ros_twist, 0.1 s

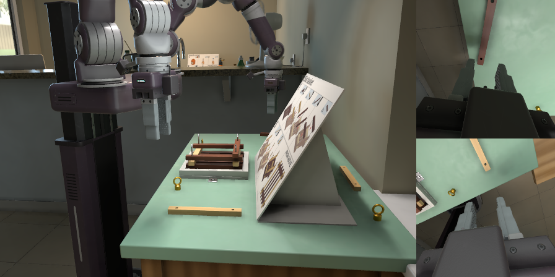R 306 -348 176, 1 0 -100, -6 -100 0, 36. L 423 360 107, 0 -1 -100, -4 -100 1, 36. Base. Camera 647 -975 338, -34 91 -25, 94 34 -2

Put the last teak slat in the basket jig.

right_twist: {linear: {x: -0.005, y: -0.010, z: -0.002}, angular: {x: 0.03, y: -0.01, z: -0.05}}
right_gripper: {position: 0.036}
left_twist: {linear: {x: 0.000, y: 0.000, z: 0.000}, angular: {x: 0.00, y: 0.00, z: 0.00}}
left_gripper: {position: 0.036}
cmd_vel: {linear: {x: 0.000, y: 0.000}, angular: {z: 0.00}}
